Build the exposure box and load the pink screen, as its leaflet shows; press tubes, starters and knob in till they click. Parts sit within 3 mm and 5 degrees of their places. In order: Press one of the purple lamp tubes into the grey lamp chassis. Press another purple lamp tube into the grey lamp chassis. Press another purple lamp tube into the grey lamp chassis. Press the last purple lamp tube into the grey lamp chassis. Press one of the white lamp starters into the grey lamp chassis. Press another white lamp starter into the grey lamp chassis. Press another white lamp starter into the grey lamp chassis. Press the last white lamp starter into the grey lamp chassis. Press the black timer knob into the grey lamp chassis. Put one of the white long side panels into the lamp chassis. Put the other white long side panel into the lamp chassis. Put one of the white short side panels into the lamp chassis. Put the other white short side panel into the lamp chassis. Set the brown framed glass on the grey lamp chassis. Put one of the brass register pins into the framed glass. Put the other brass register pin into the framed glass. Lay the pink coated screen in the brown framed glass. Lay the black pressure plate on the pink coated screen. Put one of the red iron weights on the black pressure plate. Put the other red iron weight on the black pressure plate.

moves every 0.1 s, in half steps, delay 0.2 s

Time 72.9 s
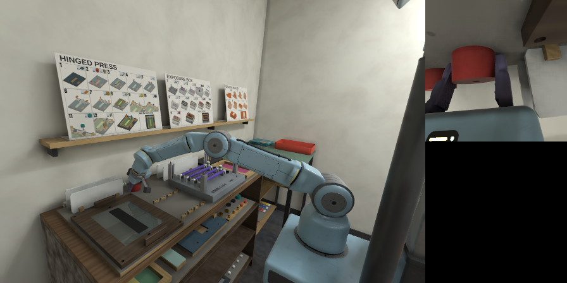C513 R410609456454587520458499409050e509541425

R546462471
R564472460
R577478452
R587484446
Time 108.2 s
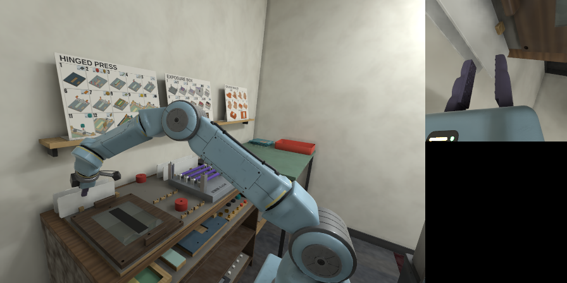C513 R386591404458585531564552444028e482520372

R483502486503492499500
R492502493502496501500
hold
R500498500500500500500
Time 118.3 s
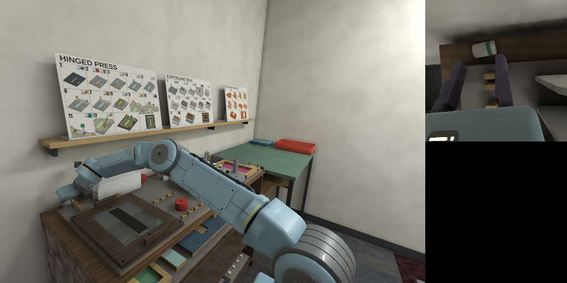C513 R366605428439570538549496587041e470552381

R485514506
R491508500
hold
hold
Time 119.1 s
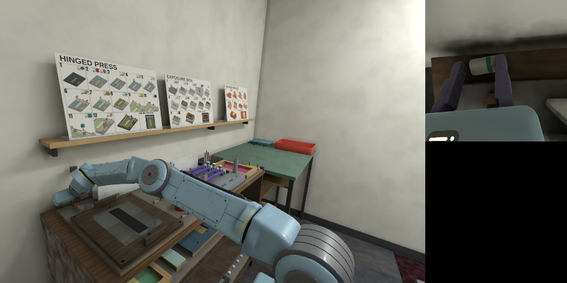C513 R362610430439569539549495587038e467560379

hold
hold
hold
hold
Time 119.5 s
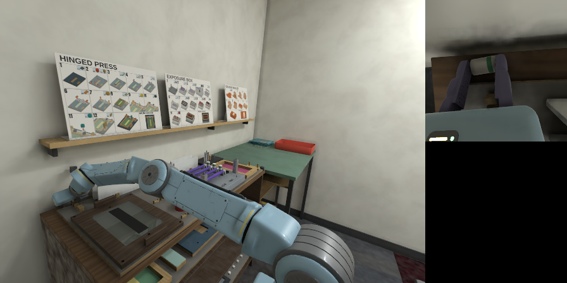C513 R362610430439569538549495587032e467561379

hold
R501490498
R504480493
R515464485496504503500
R530454480491508504500
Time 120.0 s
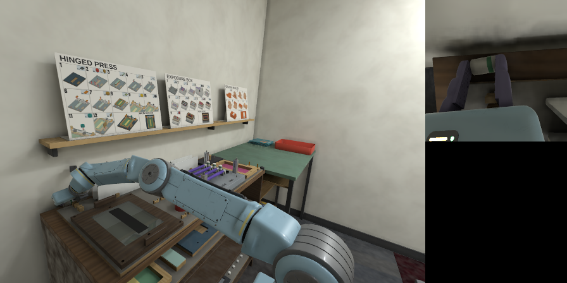C513 R362608429439569539549495587032e467558379

R549452477486514504500
R565458479484518505500
R574458477478522506500
R588458478472530509500
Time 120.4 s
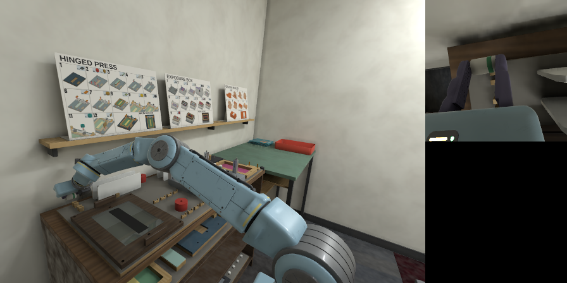C513 R374597424440571538559507580032e475536380

R596462485465538513500
R591476498459548516500
R579492514455554516500
R570504526452560517500
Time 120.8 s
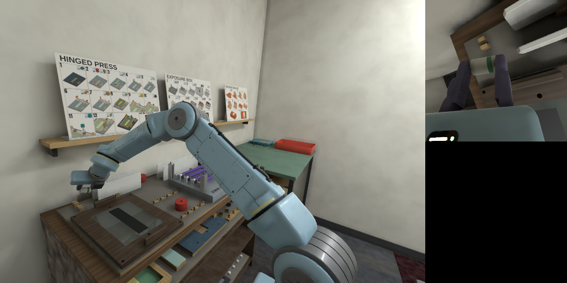C513 R392590422443574536576530558032e488515378

R568506531451562518500
R564510533454564518500
R564510533455566516500
R562512532455566516500
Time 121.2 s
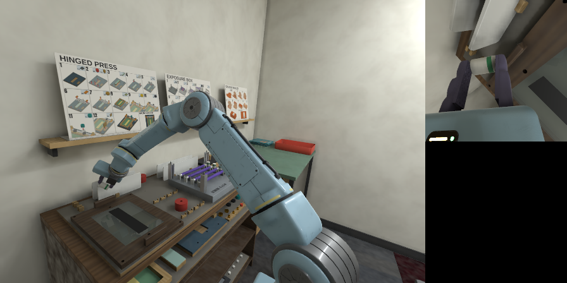C513 R407591428449580533585552504032e496511382

R563510535457566515500
R564510533457568515500
R564510533460570514500
R564510533461570513500
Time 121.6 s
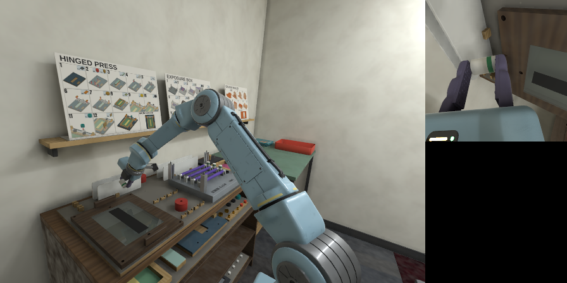C513 R421594436456585529565553445032e503509386

R562510532462570511500
R566510534462572511500
R566510534464572512500
R563510535466572511500
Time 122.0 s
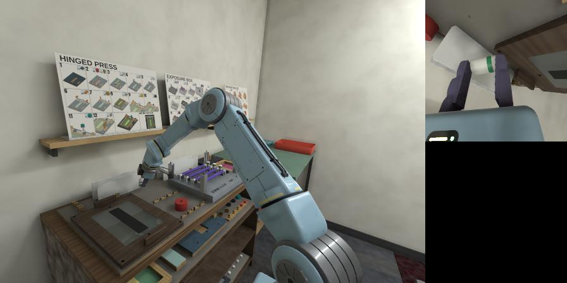C513 R435596443463589525518534408032e508508388

R555514537468572508500
R543522542471570507500
R529526543474560506500
R515524536482542504500
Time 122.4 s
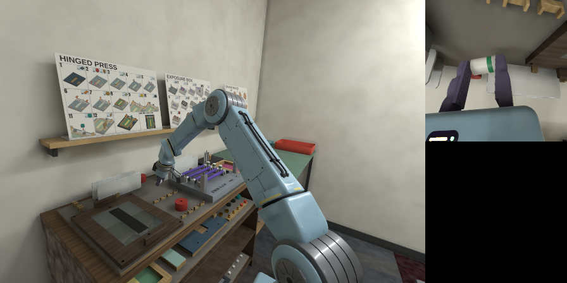C513 R447599452469593522464510407032e509510390

R503518523492524502500
R499510511497512501500
R500504504
R499502502500502500500
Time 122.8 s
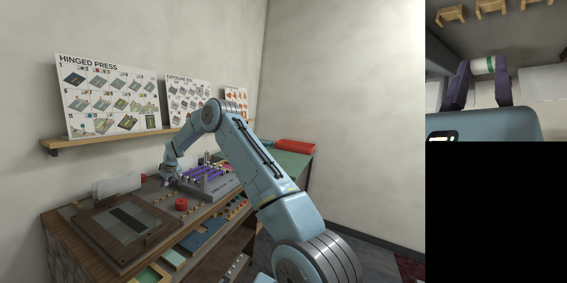C513 R449603458472594520444500417032e507515393

hold
R500500500
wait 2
R500508500
R500516500497500501500
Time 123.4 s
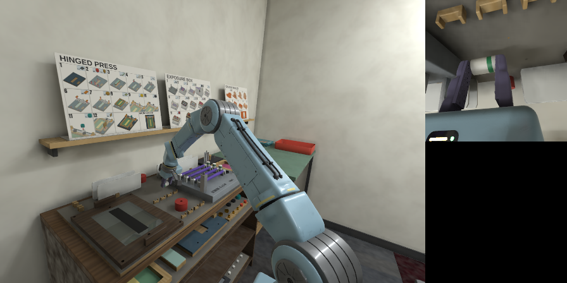C513 R449604458472594520443500418032e507515393

R500524500
R500526500
R500520500
R500512500
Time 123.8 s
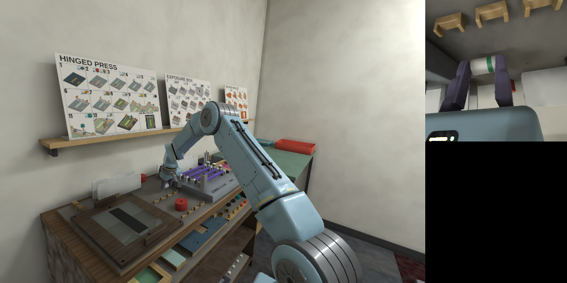C513 R449607458472594519443499418032e506517395

hold
hold
R500504500498500499510
R500502500500500500508
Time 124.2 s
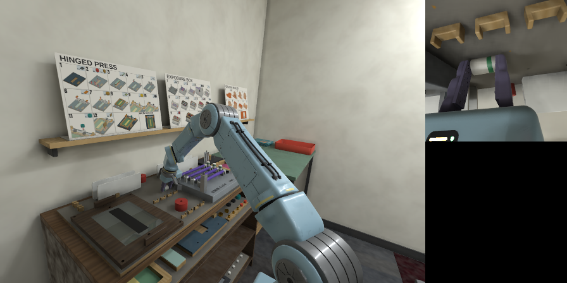C513 R449609458471594519443499418032e506518395

hold
hold
hold
hold
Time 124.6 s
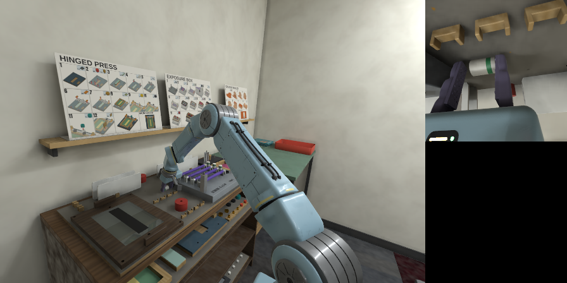C513 R449609458471594519443499418041e506518395

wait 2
R499496497
R498490495500498500500
R500478491502496497500
R502470488505492491500
R505472487512480482500
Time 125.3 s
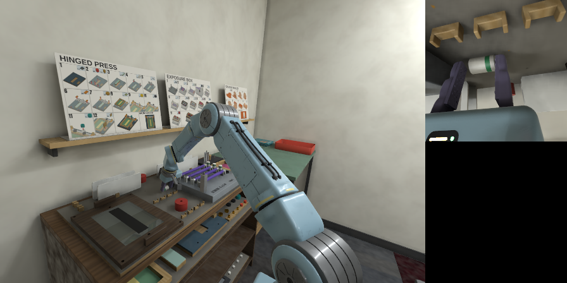C513 R449608457471594519444499417041e506516394

R507480488521470470500
R508486490529460461500
R508492493531452453500e454492456
R509496496529452448500
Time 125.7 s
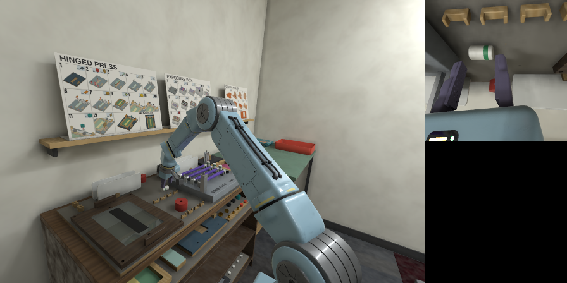C513 R450602454483595527460518410041e500511386

R508496498526452446487
R506496497520452443500
R505500498518456439500
R497502501516458438500
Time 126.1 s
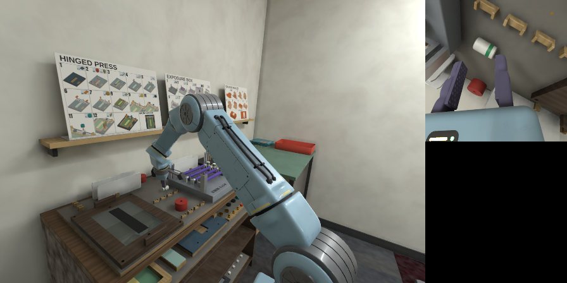C513 R452601453506589544507544410032e490512376

R494504503513458436500
R493506505510460432500
R491506504507464433500
R491506504505468434500
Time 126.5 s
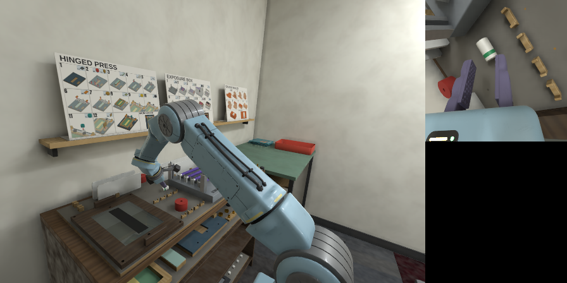C513 R452601454529575559554538425028e477520369

R493504505504474440500
R494504503501482457500
R496502500501490473500
R500500500501496487500
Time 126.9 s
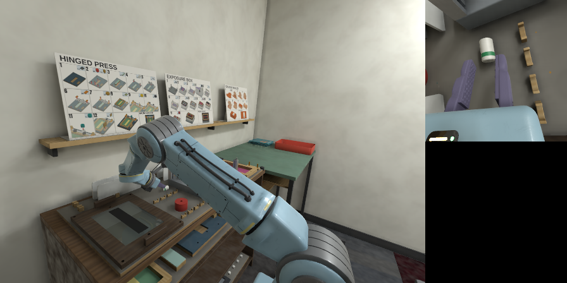C513 R450603455545555570581508442028e468531365

R498502499499498493500
hold
hold
hold
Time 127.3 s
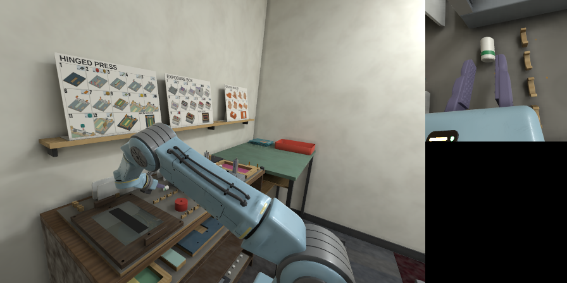C513 R449603455548550572583500445028e467533364

R498508499502502501500
R497516501502506501500
R502524508499506502500
R510524515499506502500
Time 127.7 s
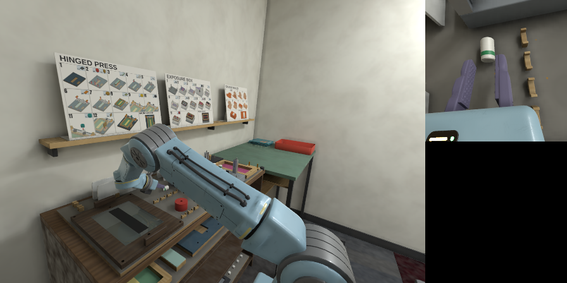C513 R449604455549550572583500444028e466535365

R512520520
R510516519
R506510515
R501504507
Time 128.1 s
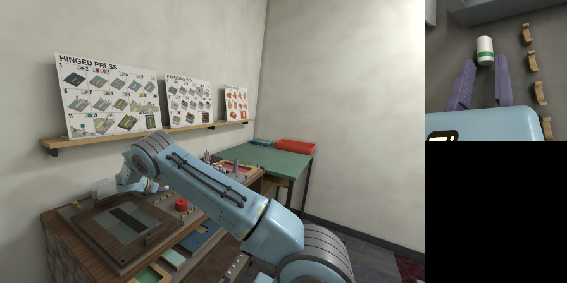C513 R451609458551551570581501441028e466539369

R498502503
hold
hold
R500500500500500500472
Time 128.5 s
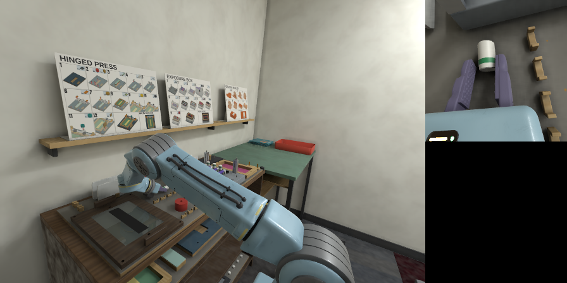C513 R451609460551551570581501441028e466540370

hold
hold
hold
hold
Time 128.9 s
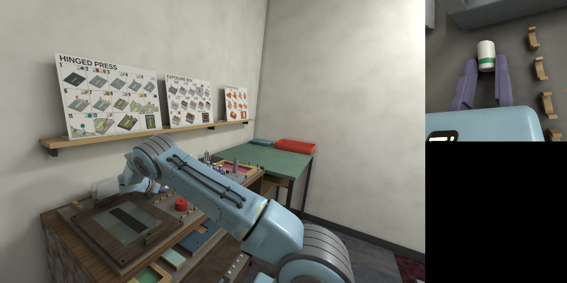C513 R451609460551551570581501441020e466540370

hold
hold
hold
R500490500
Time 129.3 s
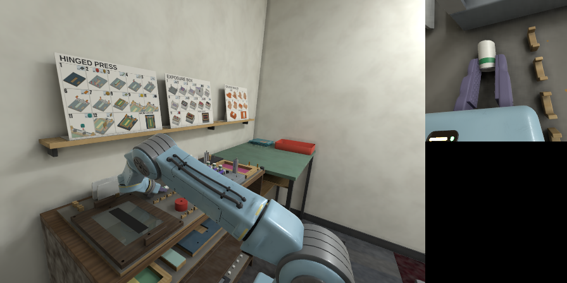C513 R451609460551551570581501441019e466540370

R503478499
R512460502503504506500
R526446507509512517500
R549434516516524534500
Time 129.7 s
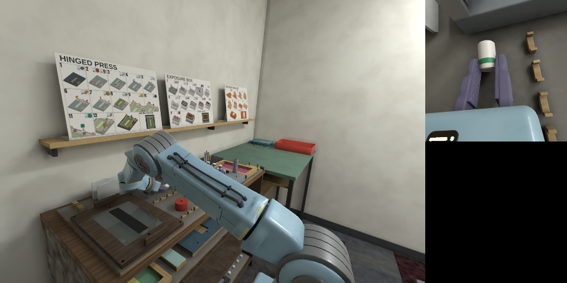C513 R452605460551551570580503440019e468536369

R568432522522534547500
R579436526525540553500
R579442530528544557500
R575456537527546558500
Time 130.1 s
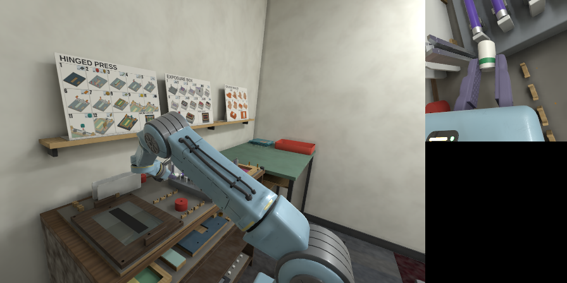C513 R466590465549557566557536427019e477522370

R570470543527548558500
R566482546528550557500
R562488546526552556500
R562492548526552556500
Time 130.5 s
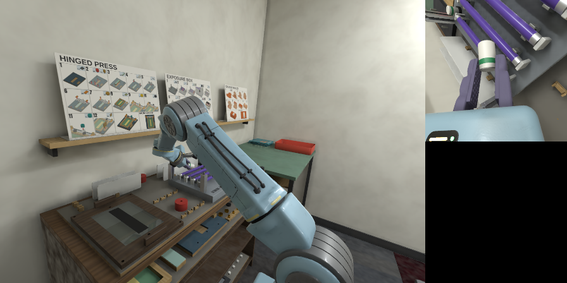C513 R483583475545566561499568427019e486514375

R561498550524554555500
R561502547523556554500
R559504546522556551500
R561504547522558551500
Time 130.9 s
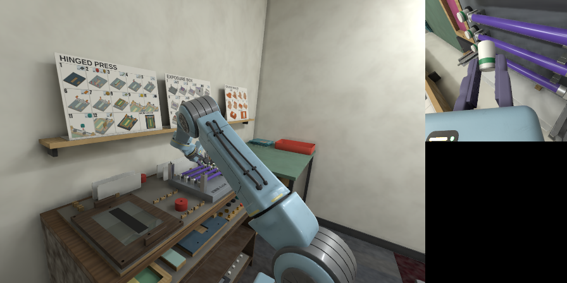C513 R495583484541572556449569448019e495514384

R561506547520560550500
R561504547519562547500
R561504547519562547500
R560506549518564546500
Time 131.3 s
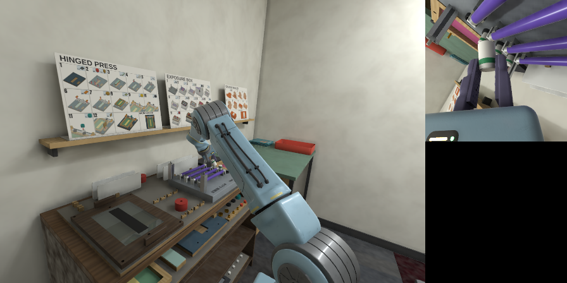C513 R508583495536579550412546491019e503518394

R558508548517564544500
R552520547514558540500
R546528541513552535500
R532532529508536523500
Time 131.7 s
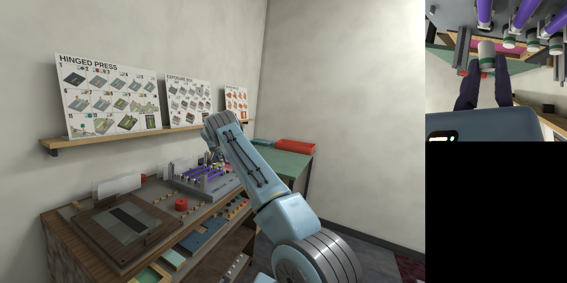C513 R520586506531585544409513539019e512527404

R517526514504520514500
R509514505503510506500
R505508503501504503500
R502504501500502500500
